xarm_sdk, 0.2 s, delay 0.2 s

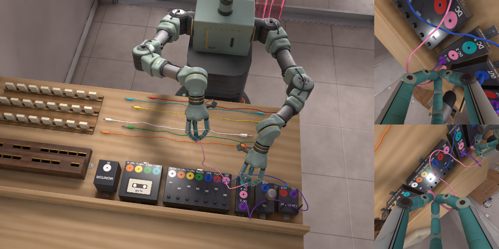R 658 -59 257, 56 10 -83, 79 25 56, 5, tips 0 -16 146, 8 1 144, -8 2 144. L 776 162 143, 62 -18 -76, -75 13 -65, 4, tips 0 15 146, 7 -1 142, -8 -1 142. Base. Camera 1317 -35 1511, -49 -5 -87, -12 99 1
right.set_servo_cartesian([658.5, -59.1, 257.1, 145.7, 3.3, 105.4])
right.set_gripper_position(33)
right.move_thumb(0.0, -16.0, 146.3)
right.move_index(7.9, 1.3, 143.7)
right.move_middle(-8.1, 1.7, 143.6)
left.set_servo_cartesian([776.1, 161.9, 143.3, -139.7, -2.9, -102.5])
left.set_gripper_position(22)
left.move_thumb(0.0, 14.6, 146.4)
left.move_index(7.1, -1.0, 141.5)
left.move_middle(-7.6, -1.0, 142.4)
base.move(0.0, 0.0, 0.0)

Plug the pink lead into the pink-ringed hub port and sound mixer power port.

right.set_servo_cartesian([658.9, -36.7, 276.2, 139.6, -0.9, 100.8])
right.set_gripper_position(0)
right.move_index(-2.5, 0.3, 138.8)
right.move_middle(1.5, 0.5, 138.8)
left.set_servo_cartesian([783.3, 162.5, 100.3, -139.1, -2.7, -102.9])
left.set_gripper_position(0)
left.move_thumb(0.0, 14.1, 146.4)
left.move_index(-4.8, 1.4, 134.2)
left.move_middle(2.4, 0.3, 137.6)
